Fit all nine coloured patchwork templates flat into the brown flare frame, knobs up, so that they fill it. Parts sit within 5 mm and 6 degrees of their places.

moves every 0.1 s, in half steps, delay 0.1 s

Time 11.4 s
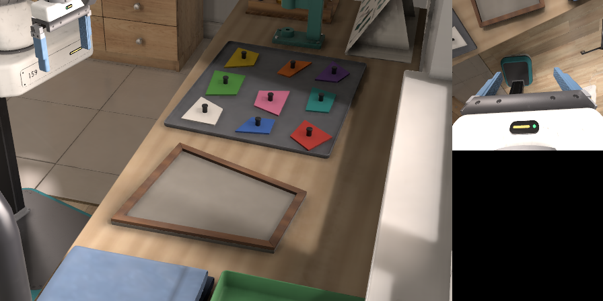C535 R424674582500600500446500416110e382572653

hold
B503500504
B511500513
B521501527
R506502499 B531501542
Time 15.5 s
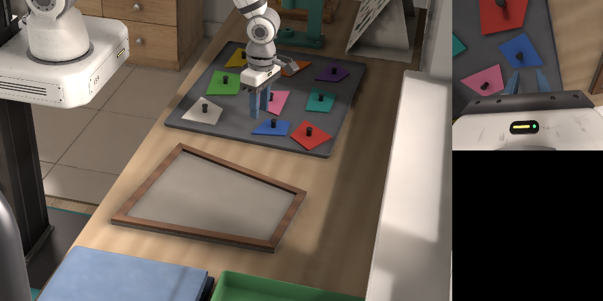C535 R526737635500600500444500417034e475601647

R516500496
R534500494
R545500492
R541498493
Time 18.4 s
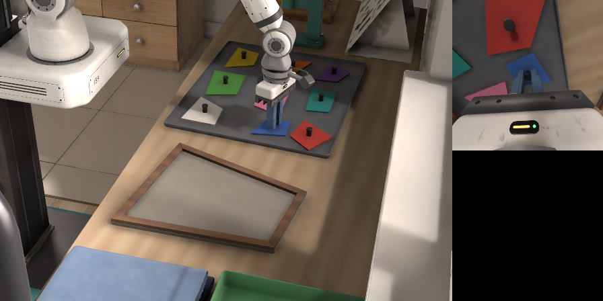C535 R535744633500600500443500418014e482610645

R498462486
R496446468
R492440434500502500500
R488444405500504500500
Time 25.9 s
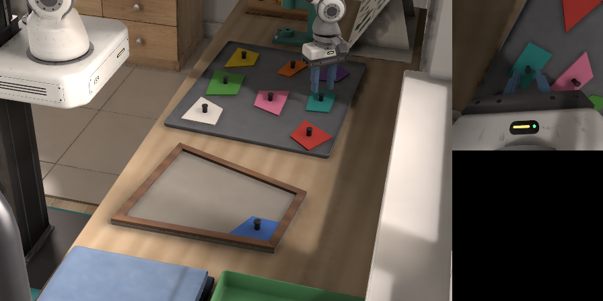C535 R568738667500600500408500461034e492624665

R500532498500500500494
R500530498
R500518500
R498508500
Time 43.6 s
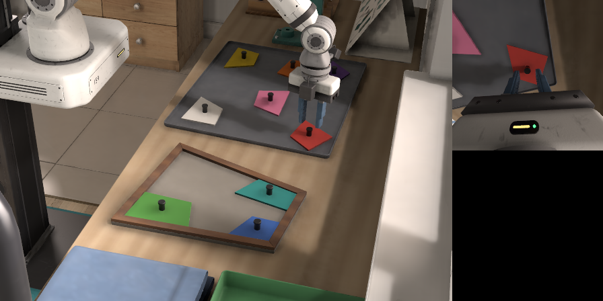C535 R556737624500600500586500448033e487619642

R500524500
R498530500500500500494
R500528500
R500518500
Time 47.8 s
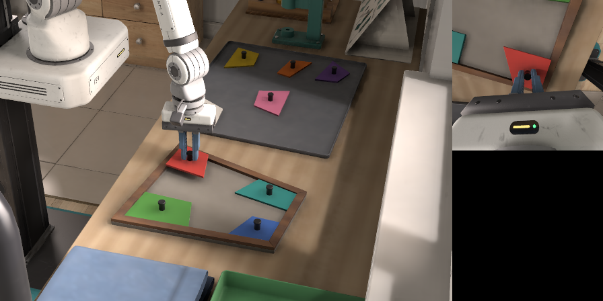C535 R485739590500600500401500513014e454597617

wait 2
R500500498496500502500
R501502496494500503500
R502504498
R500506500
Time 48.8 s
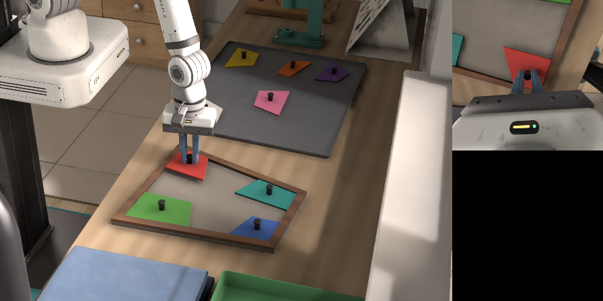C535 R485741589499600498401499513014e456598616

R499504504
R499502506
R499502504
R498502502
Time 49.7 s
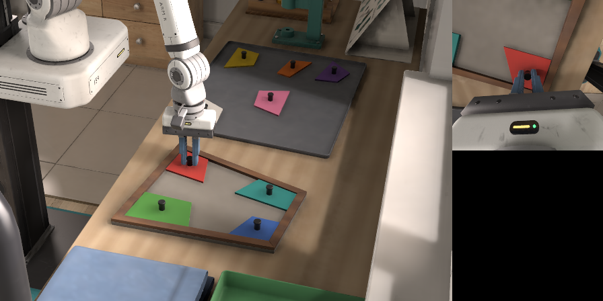C535 R485743590500600498401500513014e457599616

hold
hold
R500500500
hold
hold
hold
R500500500500500500512
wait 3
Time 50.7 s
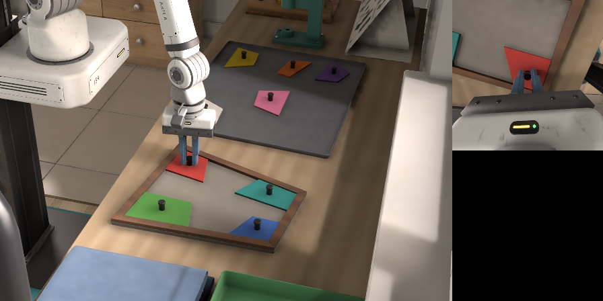C535 R485743590500600497401500513016e457599616

hold
hold
R500498500500500500508
R500492500
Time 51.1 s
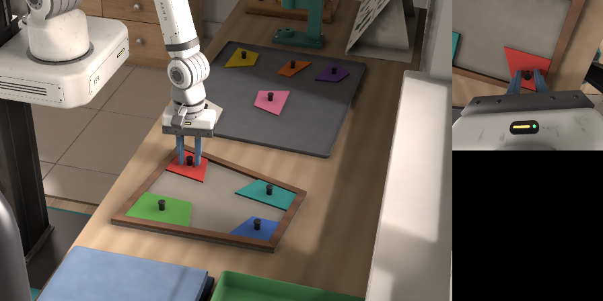C535 R485743590500600497401500513026e457599616

R500482502
R503462508
R513446523
R528442545
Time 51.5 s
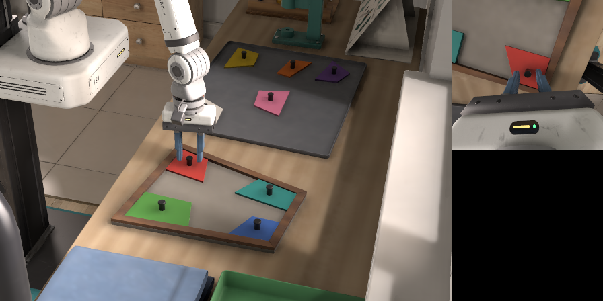C535 R485739591500600497401500513034e455596619

R543454571
R558472596502500500500
R568488611
R573496616504498500500
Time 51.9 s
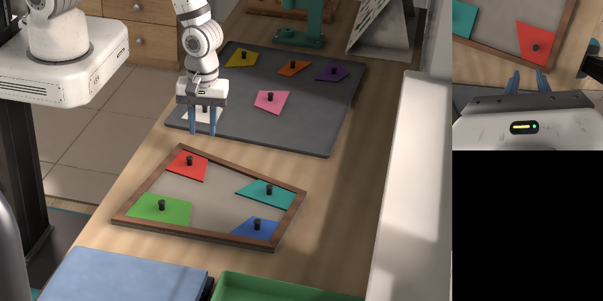C535 R494729604500600497401500513034e455590630

R573500616
R573500616
R573500616502500500500
R573500618
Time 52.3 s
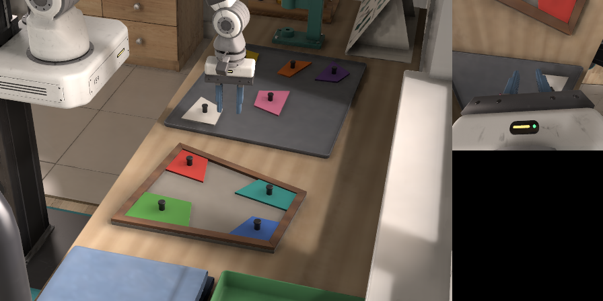C535 R509729627500600498401500512034e463591644

R573502618504500500500
R573502616
R568506607
R558516592
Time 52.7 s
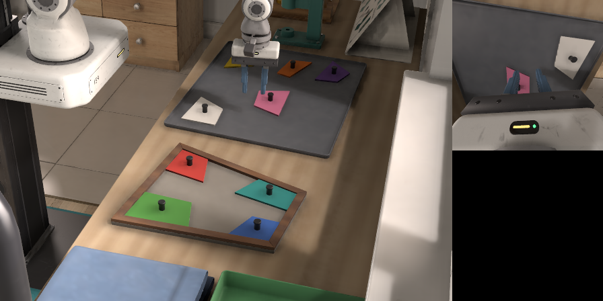C535 R525729651499600499401499512034e470595657

R543526569
R527534541
R512532519
R505522505
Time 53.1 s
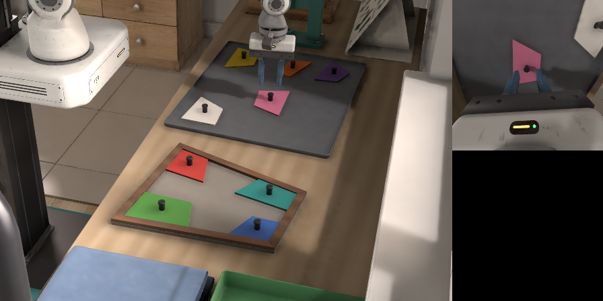C535 R534734665499600499401499512034e477602665

R500510500
hold
hold
R500500500
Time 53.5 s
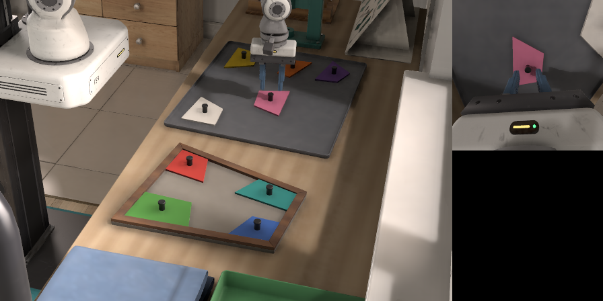C535 R535737666500600500401500512034e479604665

hold
R500502500
R500508500
R498516498
R498528498
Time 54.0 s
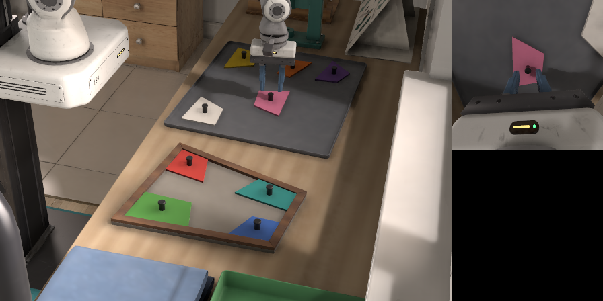C535 R535738666500600500401500512034e479604665

R500532500502500500494
R500526500
R500514500
R500504500
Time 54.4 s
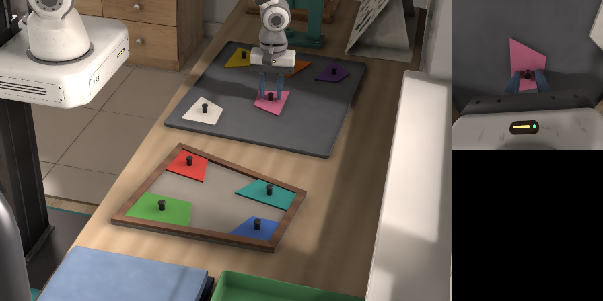C535 R535744666500600501401500512028e482608665

hold
R500500500500498500472
hold
hold
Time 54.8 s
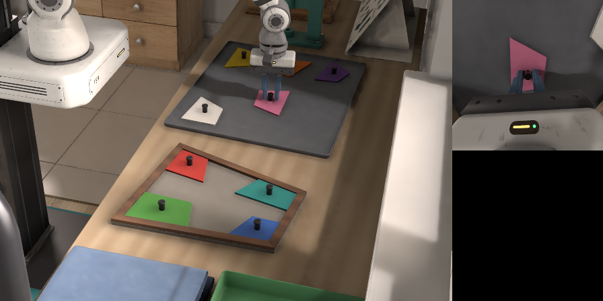C535 R535744666500600501401500511016e482608665

hold
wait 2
R500494500
R500484498
R496462486500496500500
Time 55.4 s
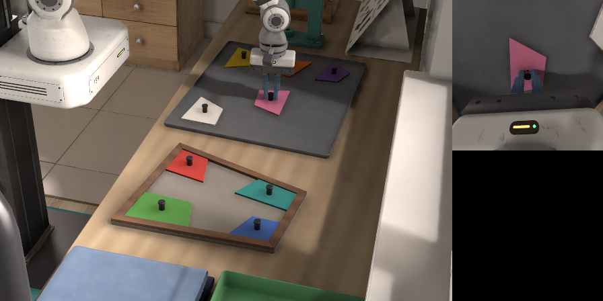C535 R535743666500600501401500511014e482608665

R492444469500490500500
R482438436500478500500
R474444406498468500500
R471462381498458500500
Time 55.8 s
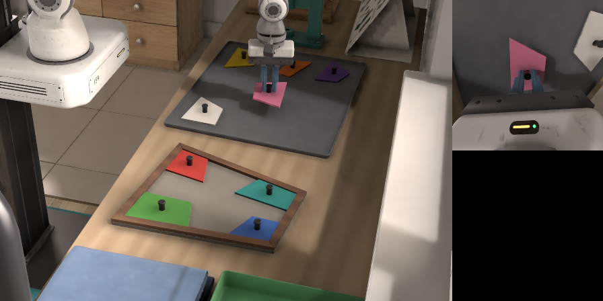C535 R532733657500600501400500500014e476601661

R468482367500454500500
R465496363500452500500
R465500361498452500500
R465498363498452500500
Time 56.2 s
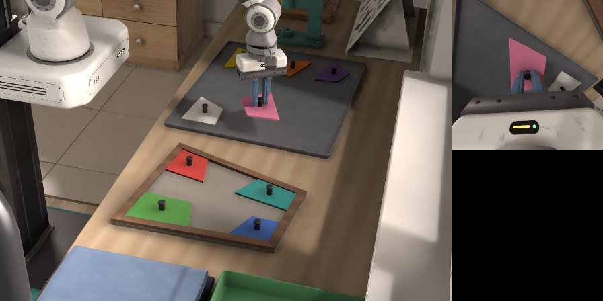C535 R525729630500600501405501468014e470597647

R465500361498452500500
R465500361498452500500
R465500363498450500500
R467500363498450500500
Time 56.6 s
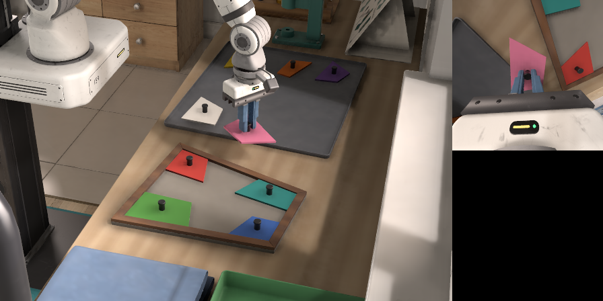C535 R517729602500600501422501438014e465598632

R467500361498452500500
R467500361498452500500
R465500363498452500500
R465502363498452500500
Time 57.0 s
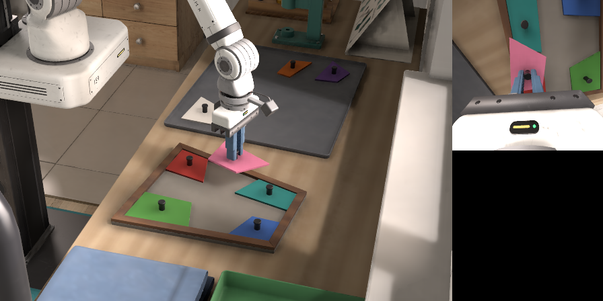C535 R509729574500600501448501415014e461602617

R467506365498452500500
R471518383500458500500
R476532406500466500500
R486540439498478500500
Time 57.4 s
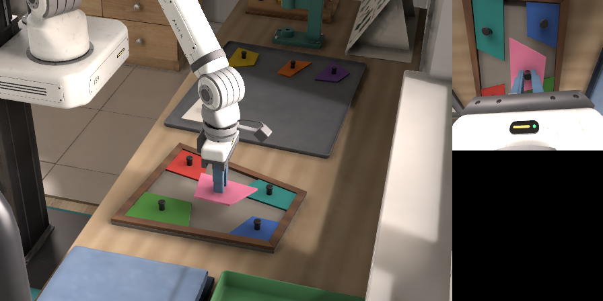C535 R502731548500600501477501403014e457610602

R492542467498488500500
R499530488
R500518498
hold
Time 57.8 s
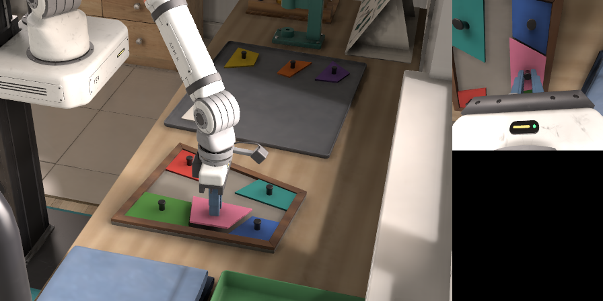C535 R501739542500600500485500401014e457618596

hold
hold
R498502500
R498506500
R498510500
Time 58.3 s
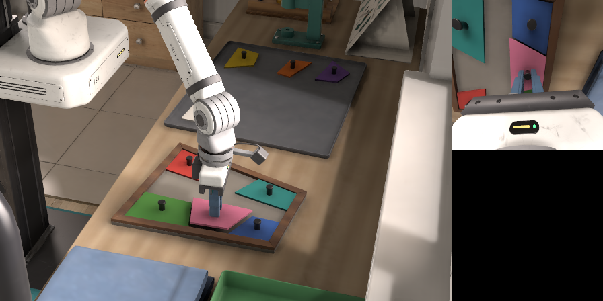C535 R501739542500600500484500401014e457619596

R500510500
R500510500
R500508500
R498506498
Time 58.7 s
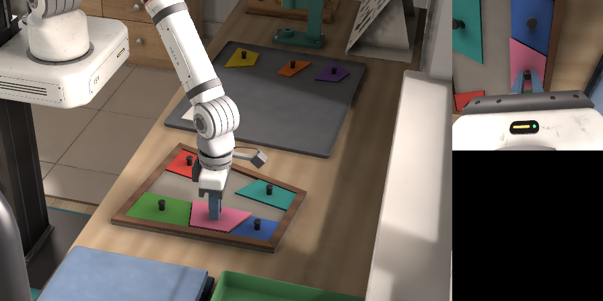C535 R500742542500600500484500401014e458620595

R498502496
R498502496
hold
hold
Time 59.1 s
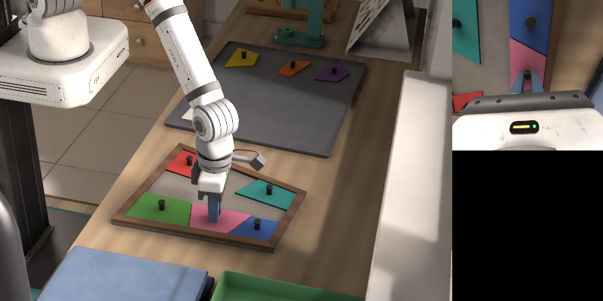C535 R500743541500600500484500401014e458621595

hold
R500500500500500498512
hold
R500500500500500500500
hold
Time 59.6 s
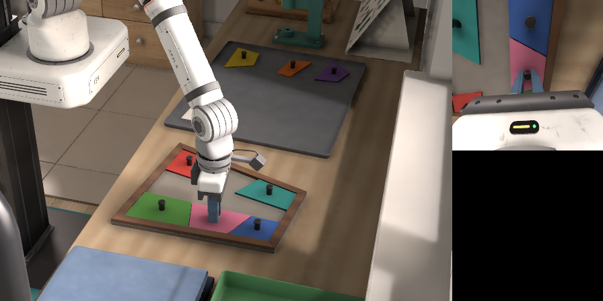C535 R500743541500600500484500401016e457620595

hold
hold
R500496500500500500508
R500490500
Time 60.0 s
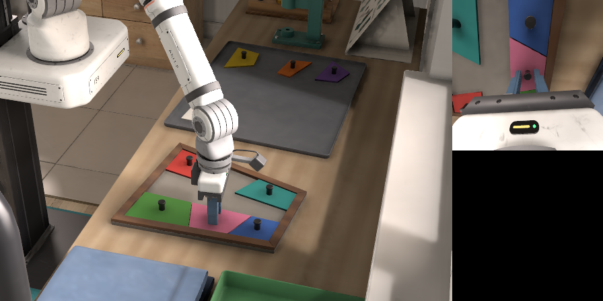C535 R500743541500600500484500401026e458621595

R500476504
R503456510
R508444531500502500500
R515444559500504500500
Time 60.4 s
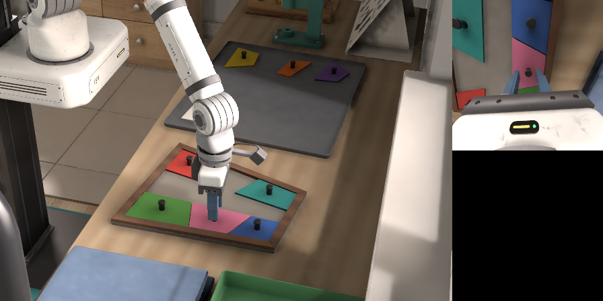C535 R500738542500600500484500401034e457617596

R525458590500504500500
R534478615500504500500
R538492628500506500500
R537498635502506500500
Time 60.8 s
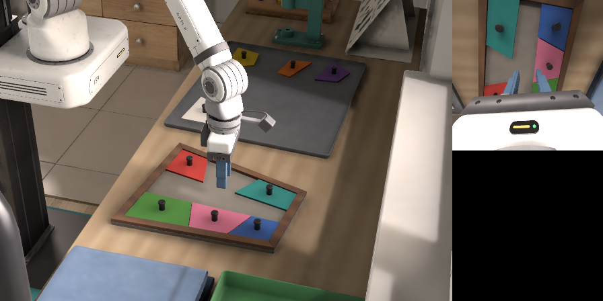C535 R506729559500600500482500402034e458607607

R537498635502506500500
R537500635502506500500
R538500632500506500500
R538500632500506500500
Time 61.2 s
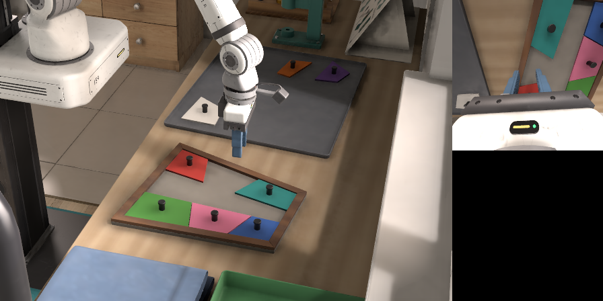C535 R514729586500600500477500403034e463601622

R539498634502506500500
R537500635502506500500
R537500635502506500500
R538500632502506500500
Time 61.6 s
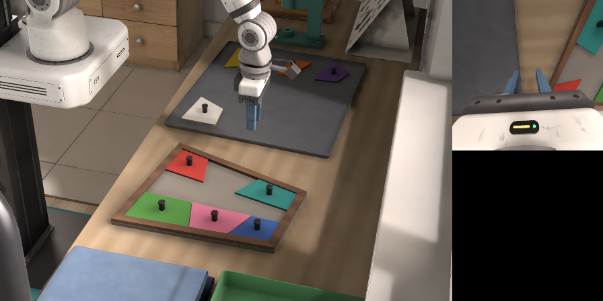C535 R522729613500600500473500404034e468598636

R538498632502506500500
R539500634502506500500
R539500634502508500500
R539500634
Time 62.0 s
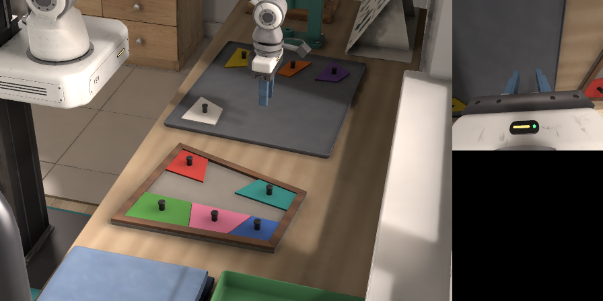C535 R531729641500600500469500405034e473598651

R536498633500506500500
R536500633500506500500
R539500634502506500500
R539500634502506500500
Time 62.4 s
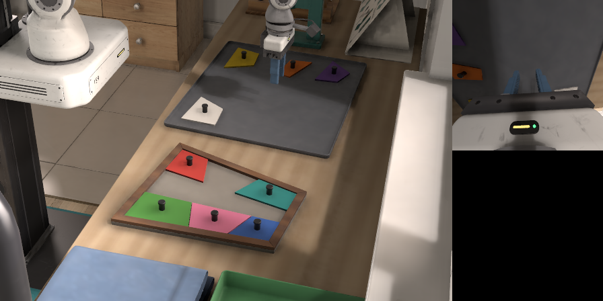C535 R539729668500600499464499407034e476601666

R536500633502506500500
R536500631502506500500
R535506621502506500500
R529516603
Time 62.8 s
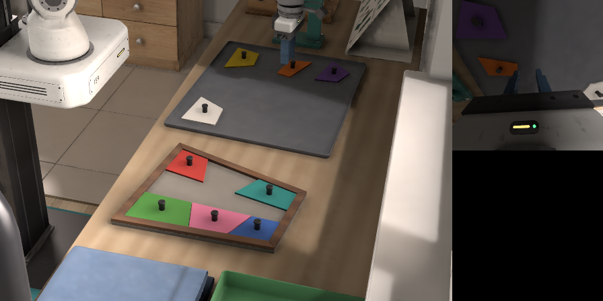C535 R547729695499600500460500408034e480608681

R521528574500504498500
R511534541
R504530518
R502520504502500500500
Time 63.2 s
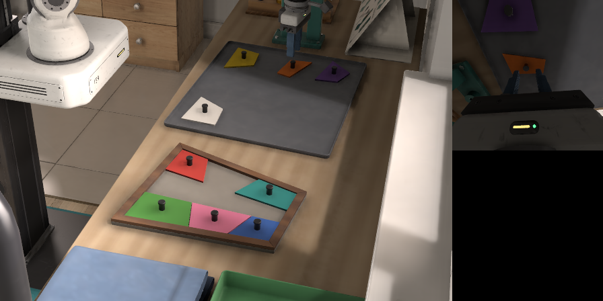C535 R552734712500600499457499410034e484617690

R500510500
hold
hold
hold
